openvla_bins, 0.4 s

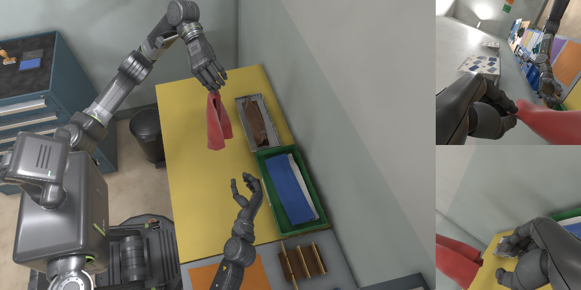R 70 111 904, -43 -70 57, 90 -40 18, 26, tips 15 27 124, 21 68 125, 4 69 125, -13 68 122, -28 70 109. L -10 -168 819, 54 67 51, 5 -63 78, 0, tips 13 -41 124, 22 -52 126, 4 -47 124, -12 -47 122, -28 -49 109. Base. Camera 1037, -6 -51 -86

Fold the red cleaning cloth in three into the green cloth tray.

115 122 129 123 123 113 68 128 127 128 128 129 128 128 127 128 128 128 128 128 128 128 121 134 124 130 143 151 0 128 128 128 128 128 128 128 128 128 128 128 128 128 128 128 128 128 128
